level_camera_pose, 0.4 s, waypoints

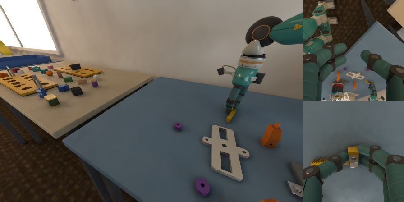R 302 224 347, 0 100 0, 74 0 67, 12, tips 0 -15 144, 12 14 146, -12 14 146. L -285 26 97, 30 95 5, -9 -3 100, 23, tips 0 20 146, 12 -19 147, -12 -19 147. Base. Head -9 30. Camera 250, 0 51 86, 100 0 0
R576556337500600500574500567012t500500500i500500500m500500500 L429507274530595505491497600023t500500500i500500500m500500500 B500500500 E500500

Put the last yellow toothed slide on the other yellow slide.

R576555337500600500574500567000t500516493i500486495m500486494 E501500
